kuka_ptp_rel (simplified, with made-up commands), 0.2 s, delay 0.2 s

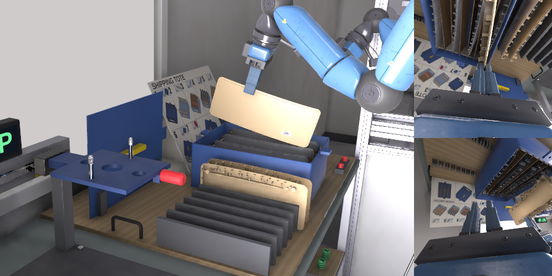R joints 3 7 116 33 -95 -45, 538 -121 307, 41 52 -75, -79 61 0, 16. L joints 2 17 111 0 -113 22, 555 232 306, 27 1 -96, -40 91 -10, 3. Torso joints 825. Base. Camera -178 1218 549, 64 -71 -30, -74 -67 3

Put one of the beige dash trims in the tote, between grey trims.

R: PTP_REL {A1 0.02, A2 0.03, A3 -0.06, A4 0.02, A5 0.01, A6 -0.02}
L: PTP_REL {A1 -0.25, A2 0.53, A3 -0.70, A4 -0.08, A5 -0.38, A6 -1.21}
L: GRIP(0.5)
